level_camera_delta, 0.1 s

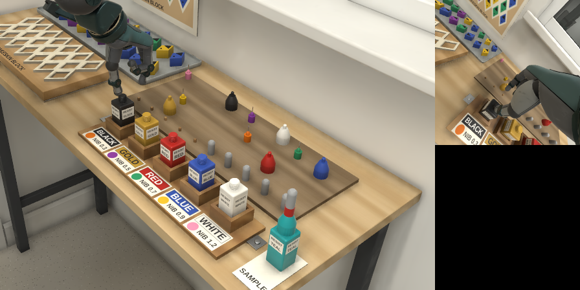R -130 503 887, -4 100 1, 67 1 74, 26, tips 15 18 125, 15 75 125, 6 43 74. Camera 606, 3 58 81, 100 -6 0

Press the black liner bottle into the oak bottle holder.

R504507506497494498499t500500500i500500500m500500499
